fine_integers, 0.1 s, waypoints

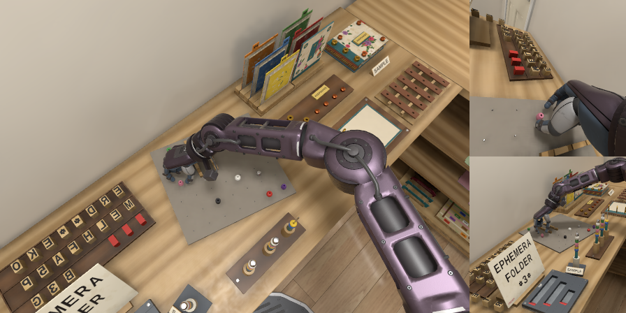R 564 79 39, -18 10 -98, 48 88 0, 14, tips 13 20 104, 13 58 105, 5 37 62, -8 34 56, -18 33 50. Camera 269 70 737, 39 -18 -90, -37 -93 3
56378,7899,3878,-7236,-28471,-726,1429,1278,2025,10434,1281,5777,10492,547,3652,6222,-812,3391,5565,-1822,3298,5034

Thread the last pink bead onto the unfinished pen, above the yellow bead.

56392,7892,3851,-7254,-28499,-725,1435,1274,2116,10386,1272,5838,10496,533,3672,6222,-792,3396,5493,-1811,3305,5057
